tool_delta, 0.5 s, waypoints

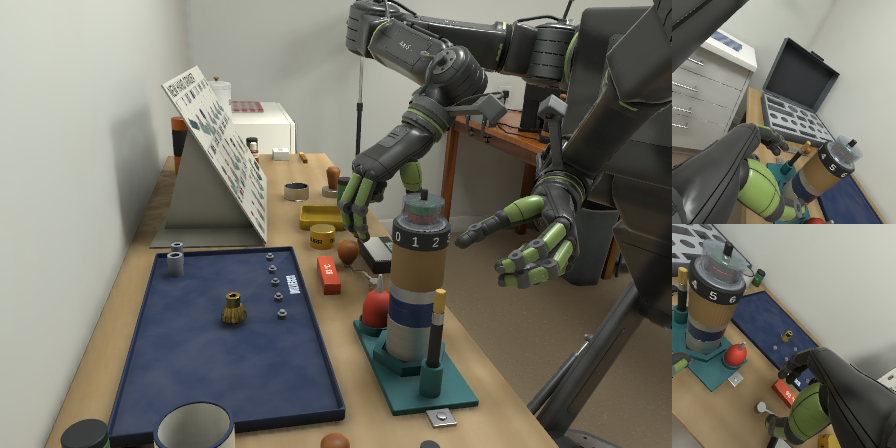R 71 249 660, -1 100 -1, -91 -2 -42, 50, tips 15 14 124, 24 79 125, 6 80 125, -10 40 66, -22 39 59. L 173 227 526, -88 39 -26, -29 0 96, 68, tips 15 -5 125, 24 -88 125, 7 -88 125, -10 -40 66, -21 -39 60. Base. Camera 350, 1 35 94, 100 -3 0

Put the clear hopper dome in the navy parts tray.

R562519396501500435501t500499500i500501500r500500500l500500500 L498500511500500500499t501500500i500499501m500500500r500500500l500500500 B500500500
